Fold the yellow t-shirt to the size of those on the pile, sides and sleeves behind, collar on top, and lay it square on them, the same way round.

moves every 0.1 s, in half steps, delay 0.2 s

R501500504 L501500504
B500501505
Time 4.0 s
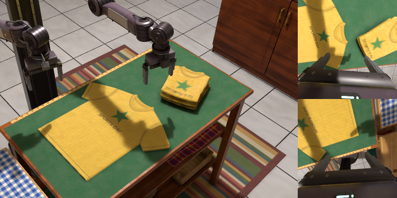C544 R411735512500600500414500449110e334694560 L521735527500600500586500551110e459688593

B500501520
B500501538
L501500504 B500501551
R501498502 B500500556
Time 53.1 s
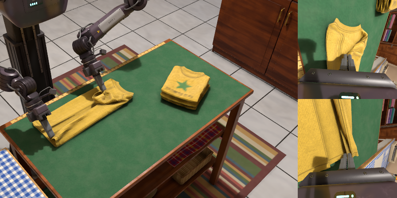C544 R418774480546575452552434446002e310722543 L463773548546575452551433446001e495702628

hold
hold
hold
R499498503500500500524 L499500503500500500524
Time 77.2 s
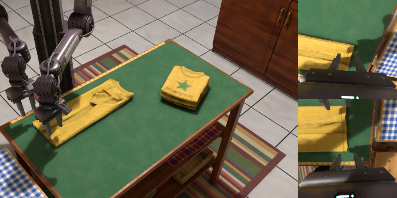C544 R393765502511599487433498426040e348706589 L422764479501600500437501423043e442700570

L501498504
R508506499502502499500e506500487 L503506495502502499500
R520514496506506498500 L506516485504504499503
R522516495507510496500 L504518480503506497500
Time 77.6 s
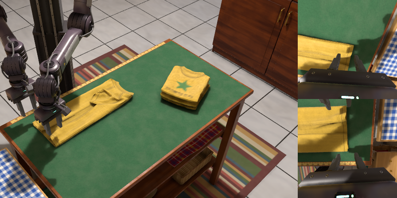C544 R393765502512599487432499427044e346706590 L422764479501600500436501423043e442700569

R522514497507508496500 L503516482503506497500
R513508502504506499500 L504508492502504499500
hold
R501500504500500500500
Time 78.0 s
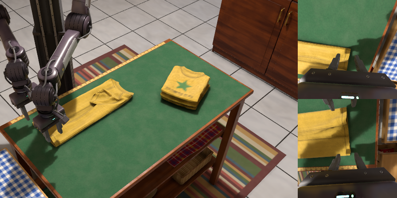C544 R397768500514599492428504431044e351706587 L422768474503600503433504426046e441696562

L502500506500500500500
L503500503
hold
hold
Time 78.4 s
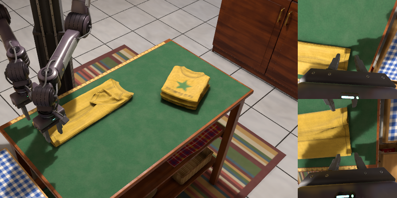C544 R397768501514599492428505431044e351706587 L422768474503600503433504426046e440696561

hold
R499506504 L502506506
R499514504 L502514506
R501520504 L504520505
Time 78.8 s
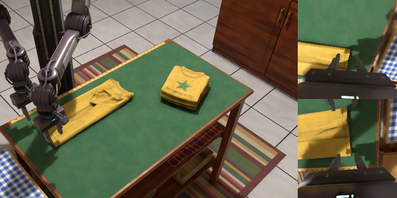C544 R397768500514599492428505431044e351706587 L422768474503600503433504426046e440695561

R501522504e503498491 L504522505
R501524504498500501500e501498491 L504524507
R501522504e503498491 L504522507
R501520504e505500490 L504518507
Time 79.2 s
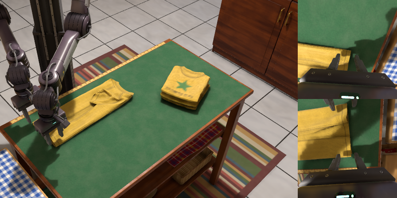C544 R397773501514599492428504431044e351706587 L422773474503600503433504426046e440695560

R501516502e504500488 L504514507
Re504498488 L504508505
R501502502
hold
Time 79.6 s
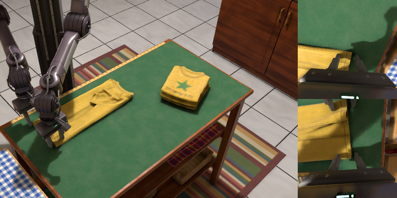C544 R397777501514599492428504431044e351706587 L423778475503600503433505426046e440694559

hold
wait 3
R503500501 L502498506
hold
hold
